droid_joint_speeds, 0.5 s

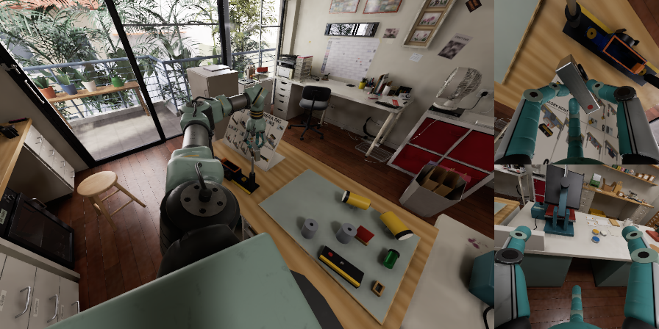R joints 138 53 104 124 47 130 58, 271 -543 280, 95 10 -29, 2 -97 -25, 142, tips 0 -82 147, 71 41 147, -71 41 147. L joints 72 84 -71 68 -127 110 123, 367 685 199, 0 0 -100, -100 8 0, 26, tips 0 26 147, 14 -13 144, -14 -13 144. Torso joints 483. Base. Head 66 41. Camera 58 78 667, 30 69 -66, 92 -40 0

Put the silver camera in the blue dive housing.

[0.00, 0.00, 0.01, 0.00, 0.00, 0.00, 0.00, 0.00, 0.000, 0.000, 0.000, 0.000, 0.000, 0.000, 0.000, 0.000, 0.000, -0.26, 0.33, -0.20, 0.08, 0.51, -0.51, 0.62, 0.92, 0.000, 0.000, 0.000, 0.000, 0.000, 0.000, 0.000, 0.000, 0.000, 0.000, 0.000, 0.000, 0.000, 0.00, 0.00]
